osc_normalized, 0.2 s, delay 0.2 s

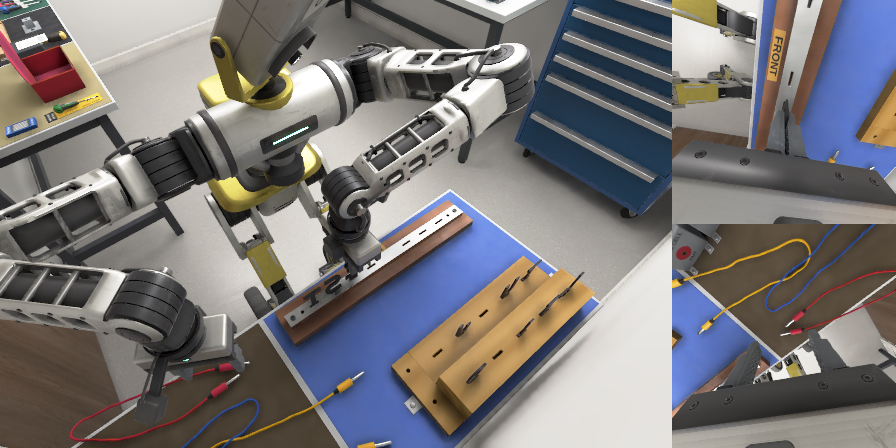R 364 -300 878, 0 0 -100, -44 -90 0, 66. L 313 -14 813, 0 0 -100, 100 1 0, 2. Base. Camera 631 -213 1439, -53 29 -79, 56 82 -7

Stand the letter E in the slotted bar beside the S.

[0.000, 0.000, 0.000, 0.000, 0.000, 0.000, -0.21, -0.002, -0.001, -0.026, 0.000, 0.000, 0.000, 1.00, 0.000, 0.000, 0.000]
